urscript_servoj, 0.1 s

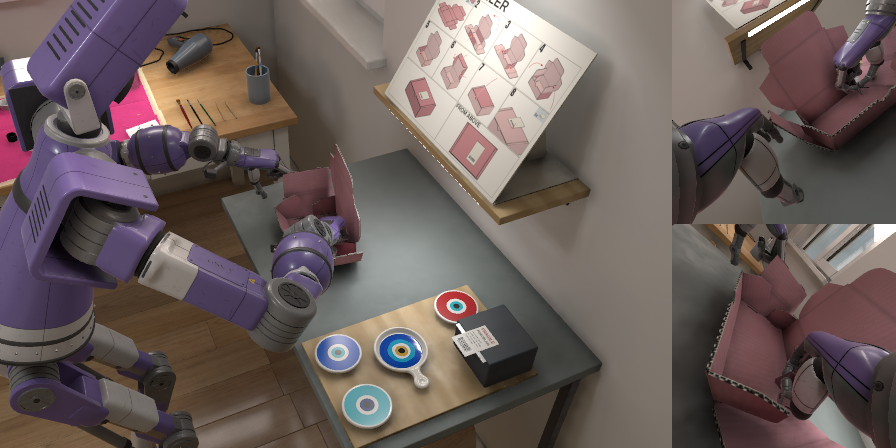R joints 79 36 -86 97 25 -35 26, 539 -30 815, 33 -1 -94, 57 80 19, 0, tips 16 42 105, 19 57 108, 6 46 60, -10 43 56. L joints 20 39 -11 114 35 -38 3, 497 209 849, 37 -15 -92, -85 34 -40, 50, tips 15 -2 124, 15 -91 125, 6 -43 74, -10 -40 66. Torso joints 450. Base. Camera 45 -1029 1891, 33 67 -66, 90 -44 0
servoj([1.3775, 0.6369, -1.5066, 1.6866, 0.4304, -0.6034, 0.4615]) # right
rq_move(255) # right
set_thumb([0.016, 0.042, 0.105]) # right
set_index([0.019, 0.057, 0.108]) # right
set_middle([0.006, 0.046, 0.060]) # right
set_ring([-0.010, 0.043, 0.056]) # right
servoj([0.3546, 0.6795, -0.1983, 1.9826, 0.6123, -0.6639, 0.0512]) # left
rq_move(122) # left
set_thumb([0.015, -0.002, 0.124]) # left
set_index([0.015, -0.091, 0.125]) # left
set_middle([0.006, -0.043, 0.074]) # left
set_ring([-0.010, -0.040, 0.066]) # left
set_torso([0.450])
set_base([0.000, 0.000, 0.0000])

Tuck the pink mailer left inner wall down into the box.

servoj([1.3746, 0.6298, -1.5247, 1.6383, 0.4622, -0.5636, 0.4462]) # right
set_thumb([0.020, 0.056, 0.096]) # right
set_index([0.022, 0.043, 0.098]) # right
set_middle([0.006, 0.045, 0.063]) # right
set_ring([-0.010, 0.043, 0.057]) # right
servoj([0.2885, 0.4274, -0.1400, 2.0638, 0.2641, -0.7432, 0.1653]) # left
rq_move(120) # left
set_base([0.000, 0.000, -0.0002])
